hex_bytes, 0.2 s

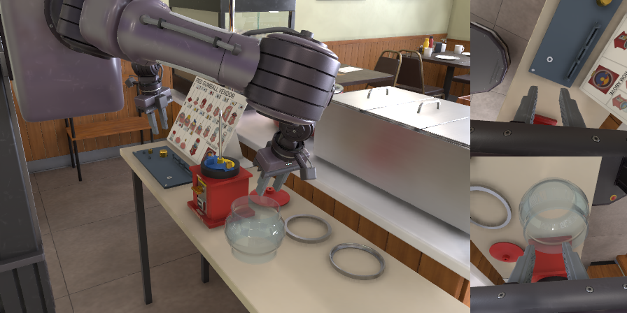R 84 430 831, -21 91 36, -86 0 -50, 37. L -234 418 1214, 12 99 11, 61 -16 78, 30. Base. Camera 618, 1 39 92, 100 -1 0

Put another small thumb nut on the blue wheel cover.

800800800800800800A9F9FE8B891B7FD7AF6ABBA9800800800
